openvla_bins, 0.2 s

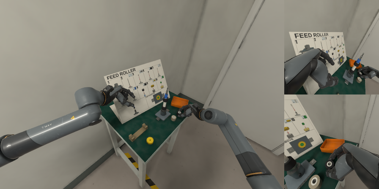R 249 122 732, -65 42 63, 42 -49 76, 13, tips 16 25 123, 25 65 125, 6 44 70, -13 40 62. L -54 31 573, 75 47 46, 8 63 -77, 24, tips 16 -18 123, 26 -74 125, 6 -44 75, -13 -40 66. Base. Head 7 39. Camera 573, 0 -78 -63

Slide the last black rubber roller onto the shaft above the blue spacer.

128 128 128 128 128 128 0 128 128 128 128 128 128 128 128 127 128 128 127 128 128 128 128 128 128 64 128 128 128 128 128 128 128 128 128 128 128 128 128 128 128 128 128
